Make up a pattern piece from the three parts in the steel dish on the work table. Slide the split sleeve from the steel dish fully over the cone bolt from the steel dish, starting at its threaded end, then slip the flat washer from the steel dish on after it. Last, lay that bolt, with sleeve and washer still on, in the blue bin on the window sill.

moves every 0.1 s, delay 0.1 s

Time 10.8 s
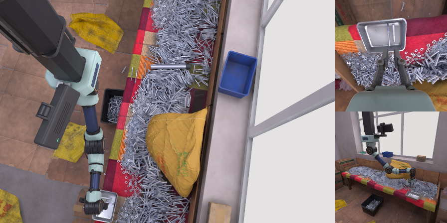C577 R413929216500600500522500598014e411877292

R500522500e500521500
R500521500e500521500
R500517500e500521500
R500510500e500517500
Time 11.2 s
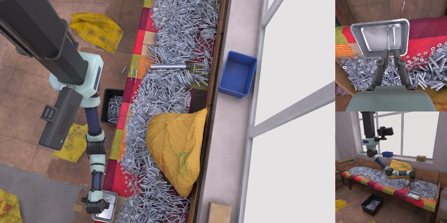C577 R413937216500600500522500598014e411884292

R500504499
R500501499
hold
hold
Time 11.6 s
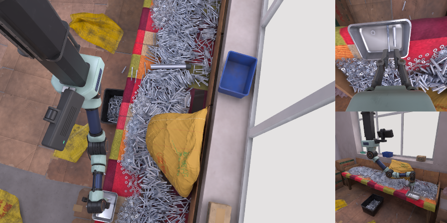C577 R413939216500600500522500598014e411888292

hold
R484514497
R469528495500501500500
R472531496
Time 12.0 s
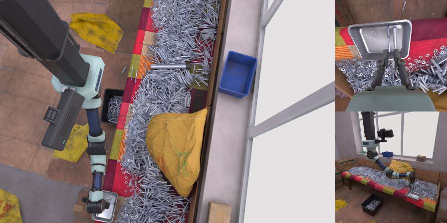C577 R411942215500600500522500598014e410888291

R486527498
R497524500
R499520501
R499513503
